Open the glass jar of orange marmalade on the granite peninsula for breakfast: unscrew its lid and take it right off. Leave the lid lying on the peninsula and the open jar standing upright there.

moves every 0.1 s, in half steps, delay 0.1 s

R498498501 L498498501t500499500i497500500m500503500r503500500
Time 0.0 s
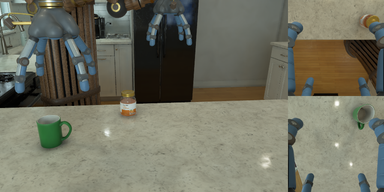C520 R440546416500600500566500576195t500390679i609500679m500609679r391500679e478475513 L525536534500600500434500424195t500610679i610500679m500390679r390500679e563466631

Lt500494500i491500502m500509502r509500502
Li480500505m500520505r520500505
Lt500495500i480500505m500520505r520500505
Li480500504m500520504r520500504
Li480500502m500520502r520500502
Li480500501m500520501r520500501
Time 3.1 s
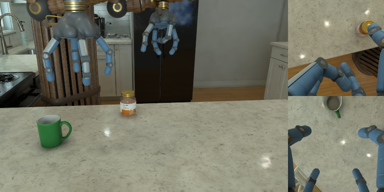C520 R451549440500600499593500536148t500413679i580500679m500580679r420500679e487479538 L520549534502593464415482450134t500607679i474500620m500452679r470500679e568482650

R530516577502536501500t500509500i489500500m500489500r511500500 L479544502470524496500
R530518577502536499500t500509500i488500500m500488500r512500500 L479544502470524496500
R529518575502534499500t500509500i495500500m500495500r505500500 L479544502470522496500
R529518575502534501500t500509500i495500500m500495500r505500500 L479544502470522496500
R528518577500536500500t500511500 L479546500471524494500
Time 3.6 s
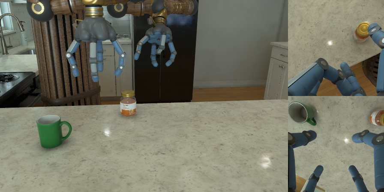C520 R460554461500600500600500502117t500427679i564500679m500564679r436500679e490485561 L514561533495579439406476477134t500607679i474500613m500452679r470500679e568504667

R528520577500536500500t500504499i491500498m500491498r509500498 L479546500471524494500
R529522575502536499500t500514497i476500494m500476494r524500494 L479546502470524496500
R529522575502536499500t500501500i499500500m500499500r501500500 L479546502470522496500
R529522575502536501500t500500501i508500502m500508502r492500502 L481546501470522496500
R529524575502536501500 L482546499470524496500
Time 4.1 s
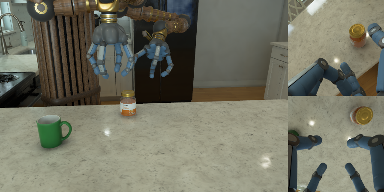C520 R468560483500600499594500467087t500442678i548500676m500548676r452500676e487491585 L509573533483560422402479506134t500607679i474500613m500452679r470500679e561528684

R529524573501534498500 L482546499470524496500
R527524572501536498500 L482544499470524496500
R524524567502536501500i501500500m500501500 L484540499471524494500
R522522560502536501500 L488534499473522494500
R519520549501536498500 L490528497476520495500
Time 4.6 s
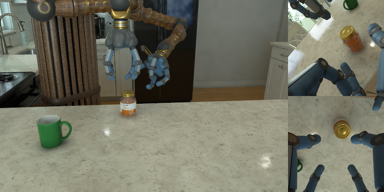C520 R477566504499600499577500436103t500438679i561500679m500561679r439500679e479497608 L503584532466537413406490533134t500607679i474500613m500452679r470500679e558531688

R512514537501536498500 L490520499480518496500
R505508524501536498500e488516520 L492512500486512498500
R502504515502532499500e495532511 L494506500492506500500
R500502506502518501500e501528498 L496502501496504499500
hold
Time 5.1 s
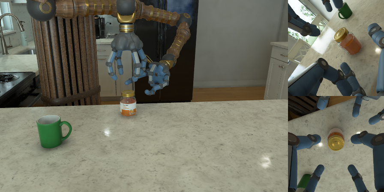C520 R481570513500600500551500414103t500438679i561500679m500561679r439500679e474503617 L502589532455523414411499546134t500607679i474500613m500452679r470500679e563525680

hold
hold
hold
hold
R494498498 L496498499
hold
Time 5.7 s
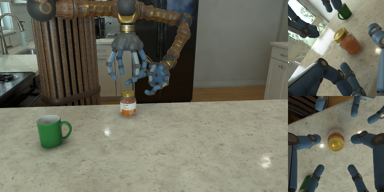C520 R481570513499600500549501413103t500438679i561500679m500561679r439500679e474504617 L502589532454523414412500547134t500607679i474500613m500452679r470500679e563524680

R494498500
L496498499
hold
Lr502500500
Lm500509501r508500500
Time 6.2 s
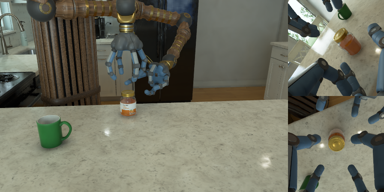C520 R480570513499600500549500413103t500438679i561500679m500561679r439500679e474504617 L501589532454523414412500547134t500607679i474500613m500452679r470500679e563524679

Lr517500492
Lm500510500r517500491
Lm500510499r517500491
Lr516500490
Lm500504499r515500489
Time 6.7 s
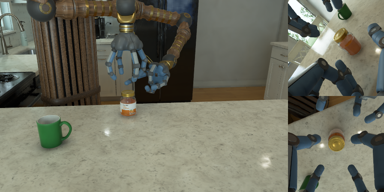C520 R480570513499600500549501413103t500438679i561500679m500561679r439500679e474504617 L502589532454523414412500547122t500607679i474500613m500465680r492500670e563524679

Lr514500488
Lr513500487
Lr513500487
Lr512500487
Lr509500490
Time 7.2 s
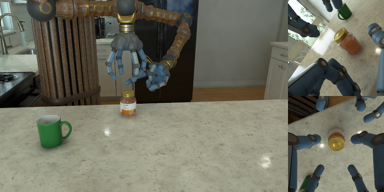C520 R480570513499600500549500413103t500438679i561500679m500561679r439500679e474504617 L502589532454523414412500547119t500607679i474500613m500468679r513500650e563524679

hold
Rt500501500i499500500m500499500r501500500
R497506497499506498500t500505500i495500500m500495500r505500500 L496500499
R497518495499514498500t500505500 L495504495
R498534493500518500500t500506500i495500500m500495500r505500500 L493508490
R496548493500520500500t500506500i495500500m500495500r505500500 L488514484
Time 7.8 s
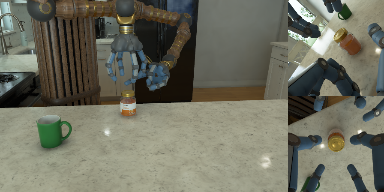C520 R480572513500600500545500411096t500442679i558500679m500558679r443500679e474505616 L501590532454523414412500547119t500607679i474500613m500468679r516500647e563525679

R495554495501522498500t500506500i495500500m500495500r505500500 L484520477
R496550499501520498500t500506500i495500500m500495500r505500500 L482524470
R496542499500518500500t500506500i495500500m500495500r505500500 L480526467
R498532499498518499500t500506500i495500500m500495500r505500500 L480526467
R498522499498514499500t500506500i495500500m500495500r505500500 L481526465
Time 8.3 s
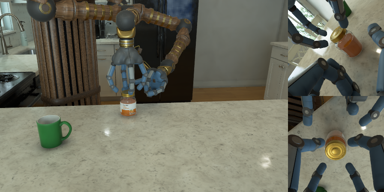C520 R480586511500600500527500404079t500452679i550500679m500550679r450500679e474512615 L498596525454523414412500547119t500607679i474500613m500468679r516500647e562534673

R498514501t500506500i495500500m500495500r505500500 L479524465
R496508501501502498500t500506500i495500500m500495500r505500500 L479520465
Rt500506500i495500500m500495500r505500500 L479516465
Rt500501500i495500500m500495500r505500500 L480514469500498500500
R498498499500500500500i495500500m500495500r505500500 L482510474
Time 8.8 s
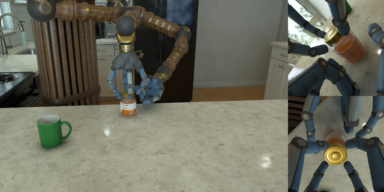C520 R480590512501600500520499402063t500460679i543500679m500543679r457500679e474514616 L493602515454523414412500547119t500607679i474500613m500468679r516500647e560545664

Ri495500500m500495500r505500500 L486506477
Ri494500500m500495500r505500500 L488502482
Ri499500500m500495500r500500499 L491500487
Rt500502499i497500499m500499499r503500499 L492500491
Rt500515494i479500491m500481491r521500491
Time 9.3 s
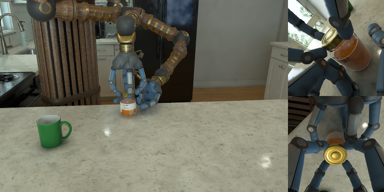C520 R480590512500600500520499402058t500459680i539500680m500537679r461500680e474513616 L490604509455523414411500547119t500607679i474500613m500468679r516500647e558551660

Rt500527487i463500480m500465480r538500480
Rt500534482i454500471m500456472r547500471
hold
Rr545499472
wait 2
R496494501
hold
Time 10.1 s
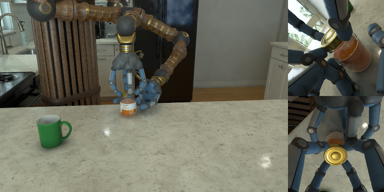C520 R481590512500600500520500402053t500462678i536501678m500534678r464501678e474514616 L490604509455523414411500546119t500607679i474500613m500468679r516500647e557552660

R498494499
R498496499
hold
Lt500486501m500508501
Lt500464506
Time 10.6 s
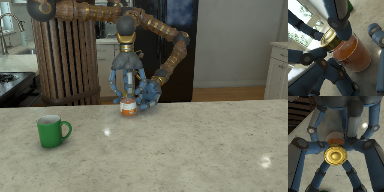C520 R481590512500600500520500402053t500462678i536501678m500534678r464501678e474513616 L490604509455523414411500546118t500606679i474500613m500468679r516500647e557552660

Lt500465504m500508500
Ri455498472r545498472 Lt500465500m500511498
Lt500465496m500512496
Lt500465496m500513496r508502491
Lt500465494m500513495r509506489
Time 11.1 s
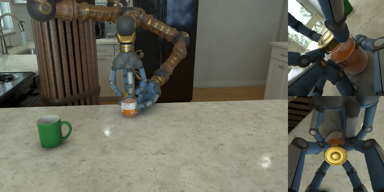C520 R481589511502600499520499402052t500462678i537500678m501534678r464502678e474513616 L489604509454523414412499547068t500571684i475499612m500484677r517496645e557552660

Lt500465493m500513494r509509489
Ri455499473m498458474r544496473 Lm500514493
Lt500467495
Lm499512494r509509491
hold
Rm498458474r545495472
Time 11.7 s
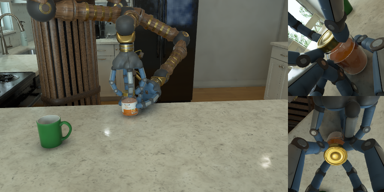C520 R481589511502600499520498402052t500462678i537500678m501534678r464502678e474513616 L489604509454522414412499547063t500571685i475500611m500488677r518496644e558552659

R491498502501498504500 L501498498
R491498502501484504500e501510496
R493498502503470505500e503516490 L498498499
R493498502503456505500 L498498501
R493498502501444502500i457495474m502458474r546499471 L496498501
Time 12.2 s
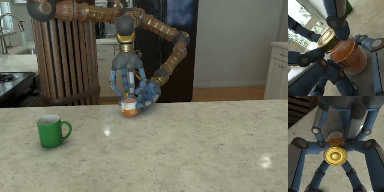C520 R481589511502600499532498405052t500462678i535503678m498534678r463499679e473515616 L489604509454522414412499547063t500571685i475500611m501488677r518497644e557552660

R493498502499430502500i459492475m506458474r547502470 L496498501
R493498502499418504500t500532482i461489476m510458474r549505469e497524495
R495498503501412504500i463486477m514459474r549508469 L496498499r504502497
R496498501499410504500 L496500499504504501500r506503495
R496498501499410502500i462485477m515459475r549509469e497526497 L496500499503504503500r507504492
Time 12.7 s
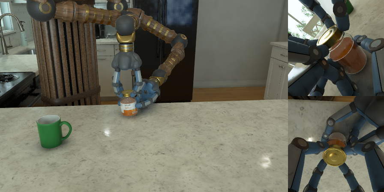C520 R481589511501600499583499444052t500462678i532507676m490534677r460494680e473519616 L488604509456522413411500545062t500570686i475501611m500488677r518498644e555556663

R495498503501412502500i458488474m509459475r547505470 L496500499503504503500m500514492r509508489
R495498503501412502500i455491472m502459475r544502473 Lt500469494
R497498503499414502500i452495471m497459475r540499476e495528495 L498498499502500501500m498515491r509508489
R495498503499414502500
R495496503499414502500i452497470m495459475r539497476
